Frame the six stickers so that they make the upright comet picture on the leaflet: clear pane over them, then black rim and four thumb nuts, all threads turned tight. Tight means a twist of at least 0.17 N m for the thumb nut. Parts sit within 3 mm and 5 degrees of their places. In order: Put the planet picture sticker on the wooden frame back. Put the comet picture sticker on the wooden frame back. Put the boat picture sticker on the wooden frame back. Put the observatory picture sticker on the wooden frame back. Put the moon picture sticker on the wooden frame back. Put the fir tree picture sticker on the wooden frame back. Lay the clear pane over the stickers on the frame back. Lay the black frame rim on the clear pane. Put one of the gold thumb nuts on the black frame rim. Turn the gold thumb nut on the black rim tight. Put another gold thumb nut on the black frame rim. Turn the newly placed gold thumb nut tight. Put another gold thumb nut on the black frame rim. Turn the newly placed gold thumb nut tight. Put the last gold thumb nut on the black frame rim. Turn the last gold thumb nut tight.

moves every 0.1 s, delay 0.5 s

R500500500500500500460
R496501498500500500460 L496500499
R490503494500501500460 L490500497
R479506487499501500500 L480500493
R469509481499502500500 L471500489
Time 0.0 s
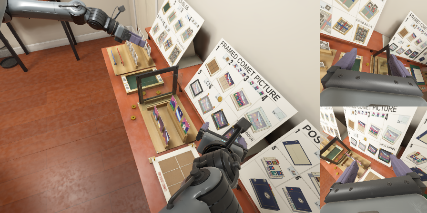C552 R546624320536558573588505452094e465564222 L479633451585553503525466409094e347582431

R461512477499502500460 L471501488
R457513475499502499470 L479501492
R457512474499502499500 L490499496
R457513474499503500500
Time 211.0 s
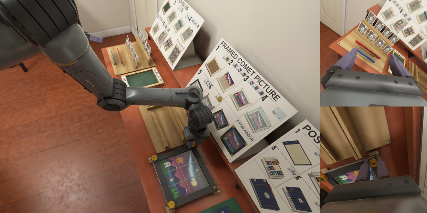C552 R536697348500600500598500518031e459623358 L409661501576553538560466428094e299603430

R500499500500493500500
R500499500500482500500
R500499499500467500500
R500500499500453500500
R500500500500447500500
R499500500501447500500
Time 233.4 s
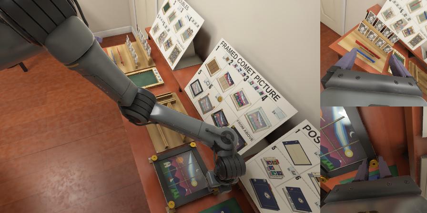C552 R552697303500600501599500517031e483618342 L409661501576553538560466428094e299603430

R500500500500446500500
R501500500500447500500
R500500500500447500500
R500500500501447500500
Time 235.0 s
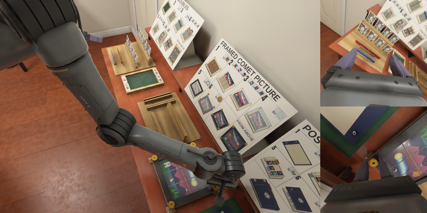C552 R552697303500600499400500499031e467623325 L409661501576553538560466428094e299603430

R500499500501447500500
R500500500501447500500e509491480
R500500500501450500486
R500500501501469500500
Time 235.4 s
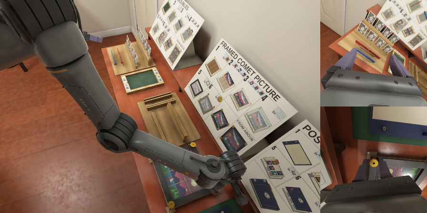C552 R552697303500600499434499425031e469621318 L409661501576553538560466428094e299603430

R501500500500489500500
R500500500
hold
hold
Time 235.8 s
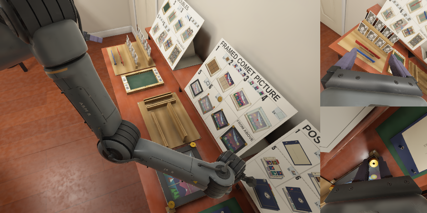C552 R552697303500600500509500400031e473617308 L409661501576553538560466428094e299603430

R500500500500501500493
R500500501500501500504
hold
hold
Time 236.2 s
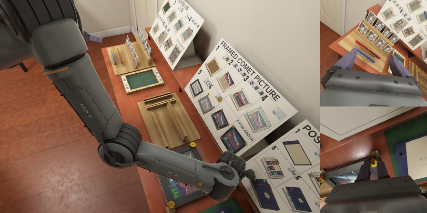C552 R552696303500600500518500402023e474616307 L409661501576553538560466428094e299603430

hold
R500500500500521500500
R500500500500543500500e492511522
R500500501500551500500
R500500501500552500500
R500500500500551500500
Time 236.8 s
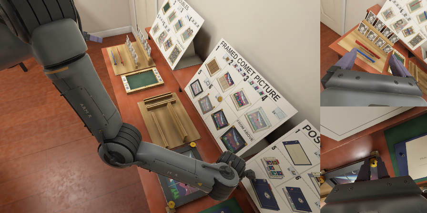C552 R552696303500600500518500402022e474616307 L409661501576553538560466428094e299603430

R500500500500551500500
R500500500500551500500
R500501500500552500500
R500501500500552500500
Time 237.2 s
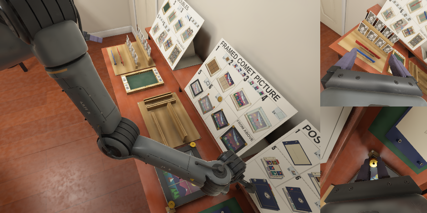C552 R552697303500600500449500414023e470621316 L409661501576553538560466428094e299603430

R500501501500551500500
R500501501500551499500
R500501501500551499500
R500501501500552500500
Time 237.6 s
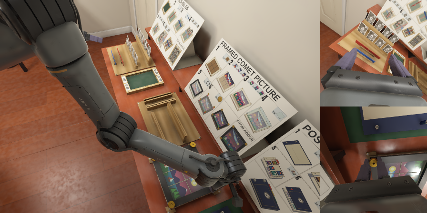C552 R552697303500600500403500476023e468623323 L409661501576553538560466428094e299603430

R500501501500552500500
R500501500500552500500
R500501500500551500500e508498512
R500501501500551500500
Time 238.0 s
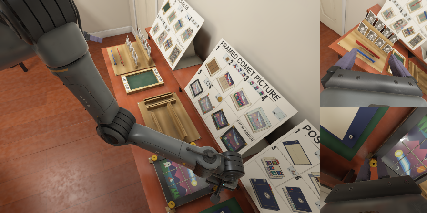C552 R552697303500600500414500551023e467624328 L409661501576553538560466428094e299603430

R500501501500551499500
R500501500500552499500
R500501500500552500500
R500501500501551500500
